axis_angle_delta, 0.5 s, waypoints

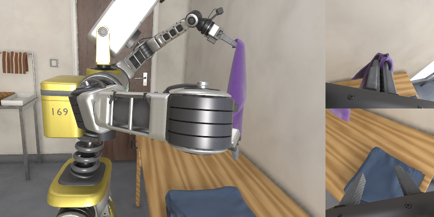R 421 -81 1057, 45 50 -74, 75 -67 0, 60. L 549 278 1391, 85 -25 -47, -28 -96 0, 4. Base. Camera 153 -769 1363, 9 97 -24, 100 -8 5

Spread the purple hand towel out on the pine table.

left position: 0.0 0.0 0.0; rotation: -0.32 -0.32 -0.89 0.2; gripper: 0.1
base: 0.0 0.0 0.0
